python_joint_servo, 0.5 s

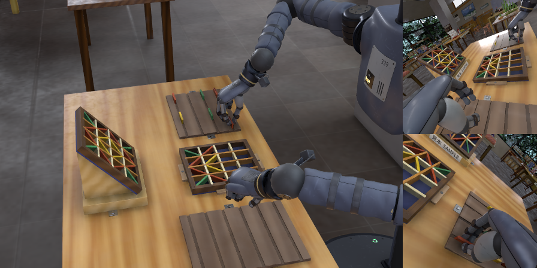R joints 79 74 -100 130 37 -62 75, 457 -280 24, 0 0 -100, 100 -5 0, 2, tips 15 36 125, 24 54 125, 6 54 126, -10 40 66, -21 39 59. L joints 58 62 -62 98 111 -48 -32, 541 203 93, -1 -34 -94, -58 77 -27, 24, tips 15 -27 124, 24 -66 125, 6 -66 126, -10 -40 66, -21 -39 60. Torso joints 622. Base. Camera 832 1222 929, -16 -84 -53, -98 20 -3
right.servo_j([1.381, 1.286, -1.752, 2.270, 0.647, -1.083, 1.313])
right.gripper.move(0.002)
right.move_thumb(0.015, 0.036, 0.125)
right.move_index(0.024, 0.054, 0.125)
right.move_middle(0.006, 0.054, 0.126)
right.move_ring(-0.010, 0.040, 0.066)
right.move_little(-0.021, 0.039, 0.059)
left.servo_j([1.020, 1.074, -1.079, 1.707, 1.942, -0.846, -0.554])
left.gripper.move(0.024)
left.move_thumb(0.015, -0.027, 0.124)
left.move_index(0.024, -0.066, 0.125)
left.move_middle(0.006, -0.066, 0.126)
left.move_ring(-0.010, -0.040, 0.066)
left.move_little(-0.021, -0.039, 0.060)
torso.move(0.622)
base.move(0.000, 0.000, 0.000)

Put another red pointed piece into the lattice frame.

right.servo_j([1.475, 1.248, -1.757, 2.300, 0.720, -1.183, 1.357])
right.gripper.move(0.000)
right.move_thumb(0.017, 0.054, 0.118)
right.move_index(0.022, 0.046, 0.122)
right.move_middle(0.005, 0.044, 0.122)
right.move_ring(-0.010, 0.041, 0.061)
right.move_little(-0.021, 0.039, 0.055)
left.servo_j([1.018, 1.072, -1.078, 1.703, 1.944, -0.847, -0.558])
left.move_thumb(0.015, -0.028, 0.124)
